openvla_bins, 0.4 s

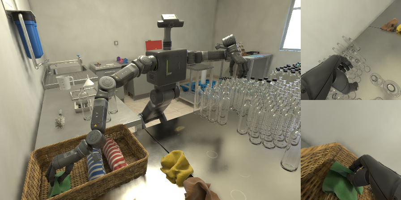R -382 333 649, -38 92 9, -75 -25 -61, 0, tips 17 43 123, 21 58 126, 4 57 126, -13 49 122, -27 52 110. L 532 -156 998, 4 92 38, -33 -35 88, 46, tips 15 -16 124, 21 -78 125, 4 -78 125, -13 -78 122, -27 -80 110. Base. Camera 604, -4 -92 -38

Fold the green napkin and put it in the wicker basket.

128 128 128 128 128 128 0 128 128 128 128 128 128 128 128 128 128 128 128 128 128 128 128 128 128 128 128 128 123 128 128 128 128 128 128 128 128 128 128 128 128 128 128 128 128 128 128
